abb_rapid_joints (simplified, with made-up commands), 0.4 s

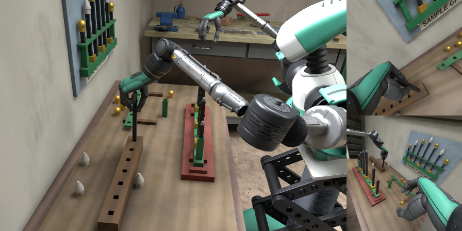R joints 102 100 -54 99 135 -81 -16, 426 -395 278, 2 42 -91, 84 49 24, 43, tips 15 18 124, 24 75 126, 6 76 125, -10 41 66, -21 39 60. L joints 124 36 -90 86 76 -75 53, 662 117 182, 0 -5 -100, -100 -1 0, 1, tips 15 -33 124, 16 -56 126, 7 -43 71, -10 -40 62, -21 -39 56. Torso joints 131. Base. Camera 497 935 615, 5 -88 -48, -100 -8 5
T_ROB_R: MoveAbsJ [101.7,100.1,-53.7,98.7,135.5,-81.4,-16.5], v10, fine, tool0;
T_ROB_R: g_MoveTo 42.6;
T_ROB_R: Set_thumb [14.9,17.9,124.0];
T_ROB_R: Set_index [24.0,75.5,125.7];
T_ROB_R: Set_middle [6.2,75.5,125.1];
T_ROB_R: Set_ring [-9.7,40.5,65.9];
T_ROB_R: Set_little [-21.2,39.0,59.5];
T_ROB_L: MoveAbsJ [123.5,36.5,-90.2,85.9,76.1,-75.4,53.1], v10, fine, tool0;
T_ROB_L: g_MoveTo 1.1;
T_ROB_L: Set_thumb [15.1,-33.4,123.8];
T_ROB_L: Set_index [16.0,-55.5,125.6];
T_ROB_L: Set_middle [6.6,-43.5,70.7];
T_ROB_L: Set_ring [-9.8,-40.1,62.5];
T_ROB_L: Set_little [-20.9,-39.3,56.3];
Set_torso [130.5];
Set_base [0.0,0.0,0.0];

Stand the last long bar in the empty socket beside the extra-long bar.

T_ROB_R: MoveAbsJ [101.7,100.2,-53.8,98.8,135.6,-81.4,-16.5], v10, fine, tool0;
T_ROB_R: g_MoveTo 42.9;
T_ROB_R: Set_thumb [15.0,17.8,124.0];
T_ROB_R: Set_index [23.9,75.5,125.7];
T_ROB_R: Set_middle [6.2,76.1,125.1];
T_ROB_R: Set_ring [-9.8,40.6,65.4];
T_ROB_R: Set_little [-21.0,38.9,59.6];
T_ROB_L: MoveAbsJ [125.2,35.5,-88.6,83.8,77.6,-77.7,51.3], v60, fine, tool0;
T_ROB_L: g_MoveTo 0.0;
T_ROB_L: Set_thumb [16.1,-43.1,121.4];
T_ROB_L: Set_index [17.7,-45.7,122.6];
T_ROB_L: Set_middle [6.6,-43.6,65.8];
T_ROB_L: Set_ring [-9.8,-40.6,58.3];
T_ROB_L: Set_little [-20.8,-39.8,53.6];
Set_base [0.1,0.0,0.0];
